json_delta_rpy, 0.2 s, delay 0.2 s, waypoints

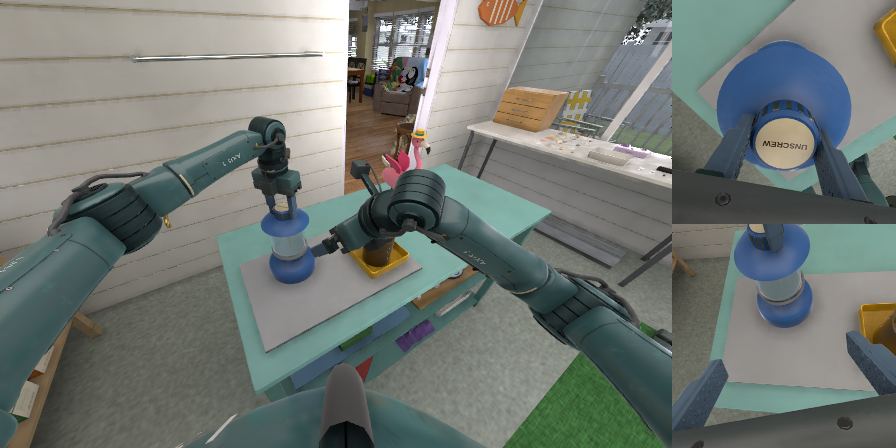R 454 8 293, 47 47 -74, 71 -70 1, 110. L 607 164 242, 1 -1 -100, -34 -94 1, 53. Base. Camera 114 3 604, 77 2 -63, 3 -100 0

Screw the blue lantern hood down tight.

{"right": {"position": {"x": 0.3, "y": -0.5, "z": -0.2}, "rotation": {"roll": 0.0, "pitch": -0.2, "yaw": 0.1}}, "left": {"position": {"x": 0.5, "y": 1.0, "z": -1.1}, "rotation": {"roll": 0.6, "pitch": 0.5, "yaw": -54.7}, "grip": 0.40}, "base": {"forward": -0.2, "left": 0.2, "turn_left": 0.0}}
